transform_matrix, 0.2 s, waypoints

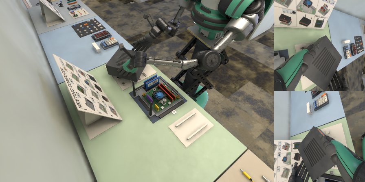R 526 -25 155, 82 47 -34, 11 -71 -70, 30, tips 56 104 74, 27 144 96, 4 154 101, -18 145 97, -40 123 85. L 583 28 153, -43 -84 -34, -69 7 72, 30, tips 55 -104 74, 27 -143 97, 5 -154 102, -17 -145 97, -40 -123 85. Base. Camera 767 679 703, -19 -59 -79, -93 37 -5
right matrix: 0.563 0.114 0.818 0.526 -0.533 -0.706 0.466 -0.025 0.631 -0.699 -0.337 0.155; gripper: 0.030; thumb: 0.056 0.104 0.074; index: 0.027 0.144 0.096; middle: 0.004 0.154 0.101; ring: -0.018 0.145 0.097; little: -0.040 0.123 0.085
left matrix: 0.577 -0.694 -0.432 0.583 -0.543 0.070 -0.837 0.028 0.611 0.717 -0.336 0.153; gripper: 0.030; thumb: 0.055 -0.104 0.074; index: 0.027 -0.143 0.097; middle: 0.005 -0.154 0.102; ring: -0.017 -0.145 0.097; little: -0.040 -0.123 0.085
base: 0.000 0.000 0.000

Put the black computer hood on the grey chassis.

right matrix: 0.528 0.116 0.841 0.531 -0.571 -0.684 0.453 -0.015 0.628 -0.720 -0.295 0.150; gripper: 0.015; index: 0.027 0.135 0.105; middle: 0.004 0.143 0.112; ring: -0.016 0.139 0.104; little: -0.039 0.122 0.086
left matrix: 0.538 -0.668 -0.515 0.579 -0.577 0.154 -0.802 0.018 0.615 0.728 -0.303 0.146; gripper: 0.015; index: 0.027 -0.136 0.105; middle: 0.004 -0.143 0.113; ring: -0.017 -0.139 0.103; little: -0.040 -0.122 0.085
